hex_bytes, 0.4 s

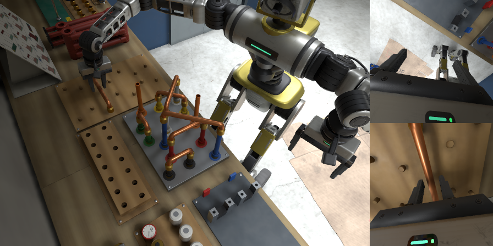R -313 833 784, -7 100 -5, -85 -9 -53, 36. L 357 639 361, 0 100 0, -75 0 66, 110. Base. Camera 1682, 3 81 59, 100 -4 0

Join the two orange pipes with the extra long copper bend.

7FB7F8806800800800FFF800800800800800800000800800800
